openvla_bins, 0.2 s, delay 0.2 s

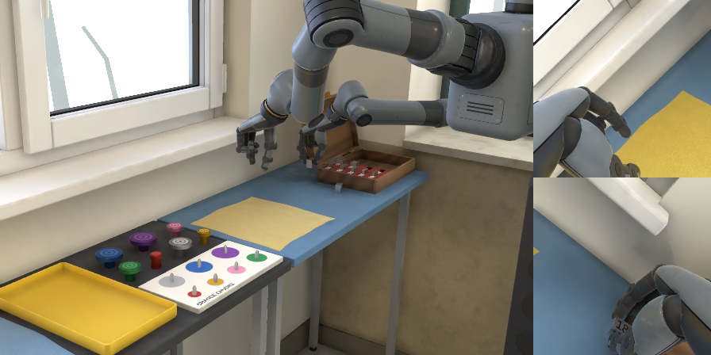R 127 -52 1948, -5 95 30, -84 -20 50, 12, tips 17 33 123, 25 61 125, 6 61 124, -13 41 58. L -23 -39 1643, -4 95 31, 74 24 -63, 19, tips 16 -22 124, 26 -71 125, 6 -44 75, -13 -40 67. Base. Camera 618, 3 -95 -30

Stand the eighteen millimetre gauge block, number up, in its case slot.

157 109 135 125 128 127 1 128 128 128 128 128 128 128 128 128 128 128 128 128 128 128 128 128 128 48 128 128 128 128 128 128 128 128 128 128 128 128 128 128 128
